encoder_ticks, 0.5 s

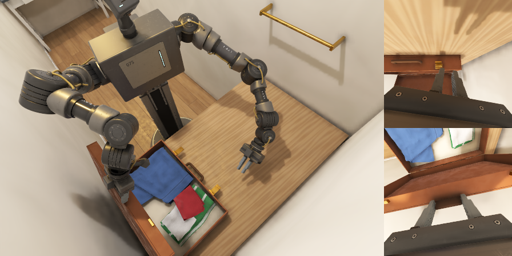R joints 133 11 -141 86 -79 27 -137, 590 -324 1228, 9 -45 -89, 98 20 0, 60. L joints 63 31 -85 57 -30 30 30, 673 160 893, 27 -81 -52, 96 17 23, 19. Torso joints 816. Base. Camera 902 -93 1927, -48 14 -87, 49 86 -14
3565,2171,443,3024,1153,2360,493,60,2760,2405,1086,2694,1707,2395,2394,19,816,0,0,2048

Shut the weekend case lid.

3558,2114,465,3056,1191,2396,593,54,2760,2404,1086,2691,1707,2397,2394,19,816,0,0,2048
